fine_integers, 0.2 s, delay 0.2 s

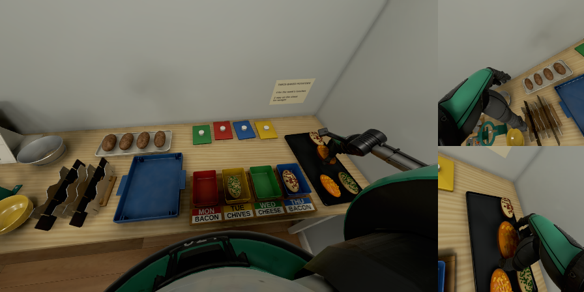R 342 -541 104, 0 -2 -100, 73 -68 1, 45, tips 15 6 124, 16 87 125, 7 45 62, -10 42 56, -22 42 51. L 445 400 484, -1 0 -100, -100 0 1, 96, tips 15 12 123, 21 -106 124, 4 -106 125, -13 -107 122, -28 -104 102. Base. Head -12 50. Camera 79 -16 609, 62 -13 -77, -21 -98 0
34246,-54099,10411,28641,12497,-88,4527,1528,587,12428,1557,8724,12519,655,4504,6234,-1006,4197,5605,-2205,4213,5107,44482,39982,48414,22150,-22142,-106,9600,1510,1199,12309,2108,-10568,12423,399,-10622,12529,-1252,-10687,12155,-2813,-10440,10220,0,0,0,-2088,8735

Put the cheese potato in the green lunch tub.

32668,-43843,10665,28662,12635,-172,3013,1651,2301,12351,1639,7087,12455,655,4506,6227,-1036,4181,5634,-2154,4171,5128,44501,39994,48407,22149,-22139,-113,9600,1511,1198,12309,2108,-10568,12423,399,-10622,12529,-1252,-10687,12155,-2813,-10440,10220,-1,-11,-1,-2082,8734
